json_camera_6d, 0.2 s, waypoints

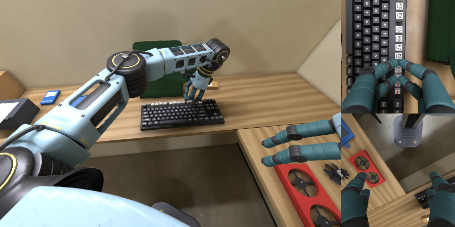R 234 87 212, 0 64 77, -91 -32 27, 112, tips 19 -66 131, 19 66 131, -19 66 131, -19 -66 131. L 89 -71 605, -30 64 71, -12 -76 63, 0, tips 19 8 130, 19 -6 130, -19 -9 130, -19 8 130. Base. Camera 1474, 0 -64 -77
{"right": {"position": [0.234, 0.087, 0.212], "rotation": [-0.417, 0.698, -0.583, -0.909, -0.319, 0.268], "gripper": 0.112, "thumb": [0.019, -0.066, 0.131], "index": [0.019, 0.066, 0.131], "middle": [-0.019, 0.066, 0.131], "ring": [-0.019, -0.066, 0.131]}, "left": {"position": [0.089, -0.071, 0.605], "rotation": [-0.946, -0.109, -0.306, -0.117, -0.764, 0.635], "gripper": 0.000, "thumb": [0.019, 0.008, 0.130], "index": [0.019, -0.006, 0.130], "middle": [-0.019, -0.009, 0.130], "ring": [-0.019, 0.008, 0.130]}, "base": [0.000, 0.000, 0.000]}

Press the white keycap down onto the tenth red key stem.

{"right": {"position": [0.234, 0.087, 0.212], "rotation": [-0.417, 0.698, -0.582, -0.909, -0.319, 0.268], "gripper": 0.112, "thumb": [0.019, -0.066, 0.131], "index": [0.019, 0.066, 0.131], "middle": [-0.019, 0.066, 0.131], "ring": [-0.019, -0.066, 0.131]}, "left": {"position": [0.087, -0.066, 0.611], "rotation": [-0.946, -0.109, -0.307, -0.118, -0.764, 0.634], "gripper": 0.002, "thumb": [0.019, 0.009, 0.131], "index": [0.019, -0.009, 0.131], "middle": [-0.019, -0.009, 0.131], "ring": [-0.019, 0.010, 0.131]}, "base": [0.000, 0.000, 0.000]}
